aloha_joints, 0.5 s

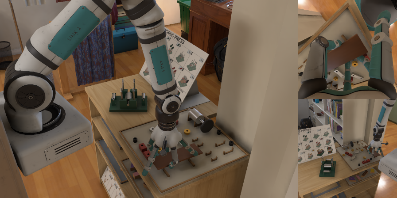R joints 20 39 127 -1 13 -97, 422 -134 61, 0 0 -100, 22 97 0, 59, tips 0 -38 146, 101 -33 139, 21 30 146, -21 30 146, -105 -34 136. Torso joints 742. Base. Camera -127 -704 842, 53 64 -55, 77 -64 -1
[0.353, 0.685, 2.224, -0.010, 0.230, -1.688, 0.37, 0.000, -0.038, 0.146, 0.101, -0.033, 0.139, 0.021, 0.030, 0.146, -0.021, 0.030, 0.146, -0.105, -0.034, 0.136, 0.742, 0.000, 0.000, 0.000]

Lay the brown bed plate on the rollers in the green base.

[0.068, 0.580, 2.286, -0.040, 0.255, -1.276, 0.28, 0.000, -0.021, 0.140, 0.104, -0.034, 0.136, 0.014, 0.019, 0.141, -0.015, 0.018, 0.141, -0.108, -0.035, 0.133, 0.742, 0.000, 0.000, 0.000]
